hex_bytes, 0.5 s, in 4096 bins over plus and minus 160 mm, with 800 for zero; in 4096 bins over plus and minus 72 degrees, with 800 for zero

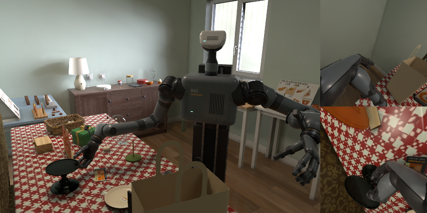R -434 608 1130, -46 7 -89, -14 98 15, 30, tips 17 24 123, 26 70 125, 6 70 125, -15 70 121. L 427 406 729, -78 63 -6, -9 -1 100, 96, tips 17 13 122, 29 -106 123, 6 -107 125, -18 -107 121. Base. Camera 715, 0 27 96, 100 -1 0

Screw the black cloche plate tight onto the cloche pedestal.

8605E96457F57DA7D521E7FF6FB80181B9038028009078027E9909803800800800800800800000800800800800800800800800800800800800800800800
